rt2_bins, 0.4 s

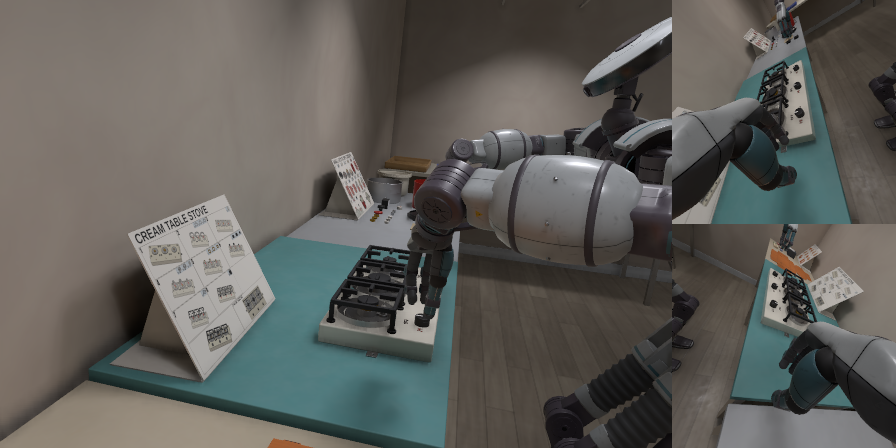R 512 -441 143, 0 -1 -100, 34 94 -1, 41, tips 21 27 153, 30 89 155, 6 89 154. L 512 437 177, -1 0 -100, -34 94 0, 41, tips 22 -27 153, 30 -89 155, 5 -88 155. Base. Camera 480 1355 532, 22 -95 -24, -97 -24 8

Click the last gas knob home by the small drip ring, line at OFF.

1 128 128 128 128 128 128 167 128 128 128 128 128 128 128 128 128 128 128 128 128 128 128 166 128 128 128 128 128 128 128 128 128 128 128 128
